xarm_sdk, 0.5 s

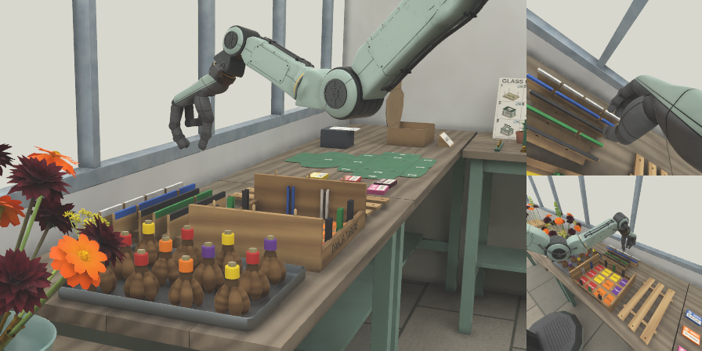R 797 -145 205, -1 0 -100, 100 9 -1, 31, tips 20 29 149, 30 78 150, 8 80 150, -13 48 80. Base. Camera -230 1217 467, 51 -84 -20, -85 -52 1
arm.set_servo_cartesian([797.2, -145.2, 204.7, -179.7, 0.0, 95.4])
arm.set_gripper_position(230)
arm.move_thumb(19.7, 29.0, 148.9)
arm.move_index(30.3, 78.3, 150.3)
arm.move_middle(7.9, 80.3, 150.0)
arm.move_ring(-13.2, 48.2, 79.9)
base.move(0.0, 0.0, 0.0)

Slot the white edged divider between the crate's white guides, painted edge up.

arm.set_servo_cartesian([862.5, -66.3, 182.7, -180.0, -0.1, 97.3])
arm.set_gripper_position(97)
arm.move_thumb(19.8, 42.2, 147.0)
arm.move_index(30.3, 70.7, 149.3)
arm.move_middle(7.9, 72.9, 149.1)
arm.move_ring(-13.2, 48.2, 77.9)
